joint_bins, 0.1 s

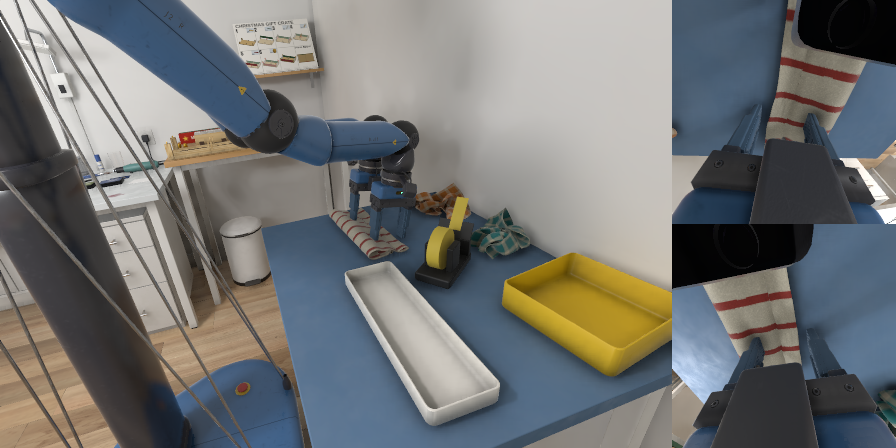R joints -24 35 46 3 -91 -73, 540 0 21, -18 -2 -98, 98 12 -18, 63. L joints -9 23 65 3 -99 -74, 527 131 20, -18 -2 -98, -98 -11 18, 62. Torso joints 717. Base. Camera 275 -688 397, 18 89 -42, 97 -24 -10

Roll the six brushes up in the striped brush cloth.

128 129 125 128 130 128 169 127 128 128 127 129 129 167 128 128 128 128
